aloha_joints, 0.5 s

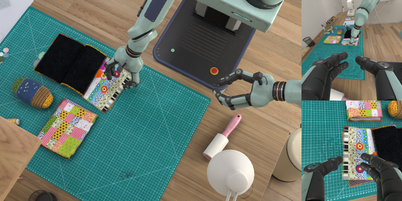R joints -43 57 -47 108 16 13 89, 665 -182 52, 37 -16 -91, -16 -98 11, 50, tips 0 -37 177, 15 35 178, -15 36 178. L joints 11 25 -6 100 22 75 -56, 599 188 280, 15 -81 -57, -99 -14 -6, 20, tips 0 22 176, 15 -21 178, -15 -21 178. Torso joints 462. Camera 1104 143 1377, -30 -12 -95, -48 88 4
[0.187, 0.436, -0.102, 1.749, 0.390, 1.314, -0.969, 0.13, 0.000, 0.022, 0.176, 0.015, -0.021, 0.178, -0.015, -0.021, 0.178, -0.742, 0.994, -0.814, 1.880, 0.284, 0.226, 1.560, 0.33, 0.000, -0.037, 0.177, 0.015, 0.035, 0.178, -0.015, 0.036, 0.178, 0.462]

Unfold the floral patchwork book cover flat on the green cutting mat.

[0.187, 0.437, -0.101, 1.750, 0.390, 1.313, -0.970, 0.13, 0.000, 0.022, 0.177, 0.015, -0.020, 0.179, -0.015, -0.020, 0.179, -0.668, 0.968, -0.750, 1.920, 0.281, 0.132, 1.521, 0.37, 0.000, -0.040, 0.177, 0.015, 0.038, 0.178, -0.015, 0.039, 0.178, 0.462]
